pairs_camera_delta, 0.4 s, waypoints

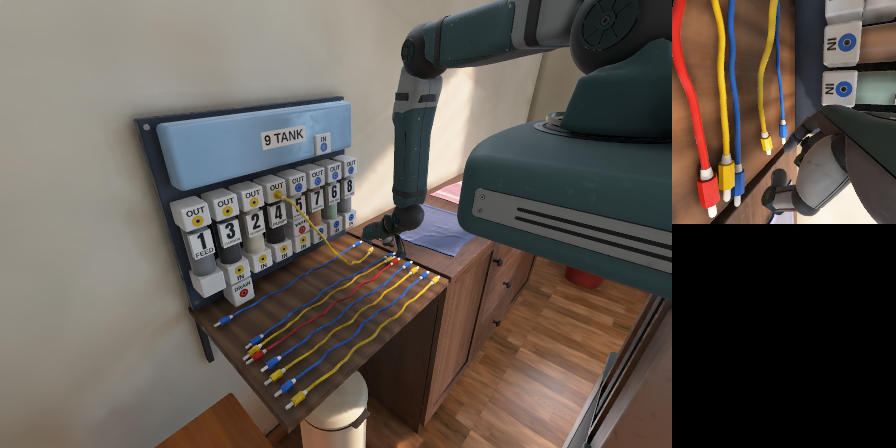R 141 63 993, 33 42 85, -90 -14 42, 16, tips 17 29 106, 16 77 116, 7 44 74. Camera 550, -2 -89 -45

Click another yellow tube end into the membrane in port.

position x=-12 y=+0 z=+12 rotation rx=+3.1 ry=-1.4 rz=+0.8 grip=-4 thumb thumb_x=-1 thumb_y=+0 thumb_z=+1 index index_x=+1 index_y=-10 index_z=-9 middle middle_x=+0 middle_y=+0 middle_z=+0
